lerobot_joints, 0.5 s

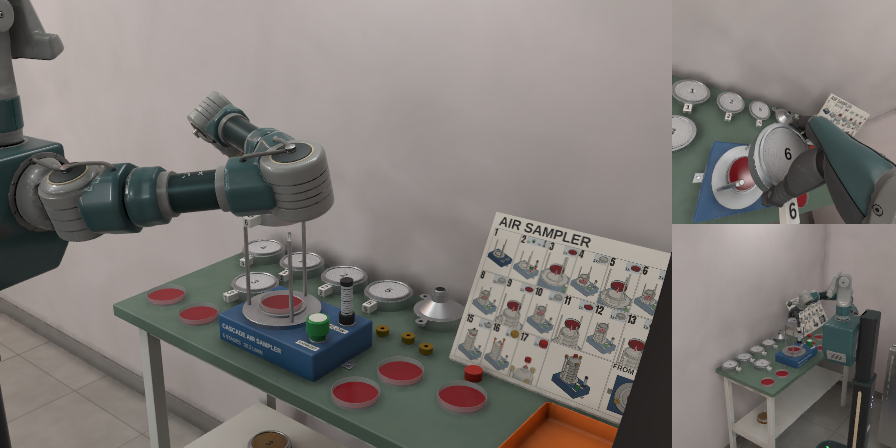R joints 108 66 -93 133 -114 100 -84, 449 -233 282, 2 -1 -100, 83 -55 2, 96, tips 15 -4 125, 21 115 118, 3 114 120, -13 110 120, -28 107 100. Torso joints 657. Base. Camera -645 -1106 772, 78 52 -35, 55 -83 -1
{"j1.pos": 108.0, "j2.pos": 66.4, "j3.pos": -93.0, "j4.pos": 133.2, "j5.pos": -113.8, "j6.pos": 100.4, "j7.pos": -84.3, "grip.pos": 100, "thumb_x.pos": 15.1, "thumb_y.pos": -4.2, "thumb_z.pos": 124.9, "index_x.pos": 20.9, "index_y.pos": 114.9, "index_z.pos": 118.2, "middle_x.pos": 3.4, "middle_y.pos": 114.4, "middle_z.pos": 120.3, "ring_x.pos": -12.7, "ring_y.pos": 110.1, "ring_z.pos": 120.0, "little_x.pos": -28.1, "little_y.pos": 107.4, "little_z.pos": 100.2, "t1.pos": 657.2, "forward.pos": 0.0, "left.pos": 0.0, "turn_left.pos": 0.0}

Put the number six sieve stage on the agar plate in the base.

{"j1.pos": 97.4, "j2.pos": 66.0, "j3.pos": -103.6, "j4.pos": 133.1, "j5.pos": -128.6, "j6.pos": 91.8, "j7.pos": -77.3, "grip.pos": 92, "thumb_x.pos": 14.5, "thumb_y.pos": 20.9, "thumb_z.pos": 126.9, "index_x.pos": 20.1, "index_y.pos": 100.0, "index_z.pos": 123.2, "middle_x.pos": 4.4, "middle_y.pos": 104.6, "middle_z.pos": 122.2, "ring_x.pos": -12.3, "ring_y.pos": 107.5, "ring_z.pos": 120.8, "little_x.pos": -28.2, "little_y.pos": 108.5, "little_z.pos": 99.9, "t1.pos": 656.2, "forward.pos": 0.0, "left.pos": -0.1, "turn_left.pos": 0.0}
